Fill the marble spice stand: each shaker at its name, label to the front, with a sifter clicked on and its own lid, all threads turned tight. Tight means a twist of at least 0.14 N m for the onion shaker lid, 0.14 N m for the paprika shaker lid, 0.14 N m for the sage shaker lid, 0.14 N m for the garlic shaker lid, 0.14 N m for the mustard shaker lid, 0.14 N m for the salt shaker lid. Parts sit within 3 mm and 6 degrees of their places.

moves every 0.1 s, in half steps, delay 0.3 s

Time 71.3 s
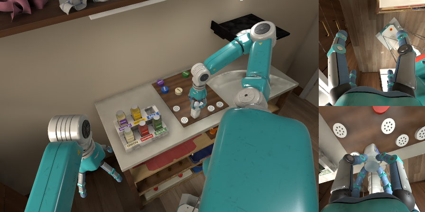C548 R540697426500600500578500438029t500479623i521500623m500522623r478500623e604611441 L447640314501600501537499593126t500573623i573500623m500427623r427500623e454598243

hold
R500482500
R492464499498502500500
R470448498498516500500
R444440498500536500500
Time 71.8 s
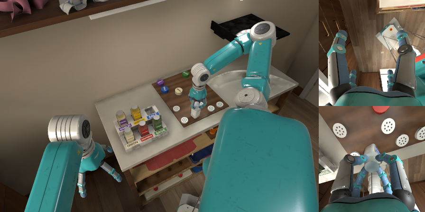C548 R540697426500600500578500438027t500480622i520500622m500521622r479500622e604611441 L447640314501600501537499593126t500573623i573500623m500427623r427500623e455598243

R418440496502566500500
R398446495500588500500e407518529
R387454496500598500500
R385458495502602500500
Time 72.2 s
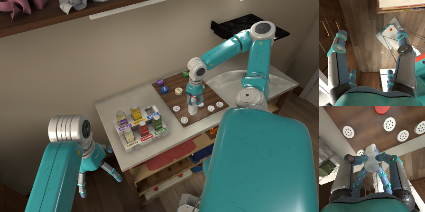C548 R531686426500600500565500424027t500480622i520500622m500521622r479500622e597612444 L447640314500600501537499593126t500573623i573500623m500427623r427500623e454598243

R386464493502602500500
R386470493502600500500
R392478494500594502500
R402488496500584502500
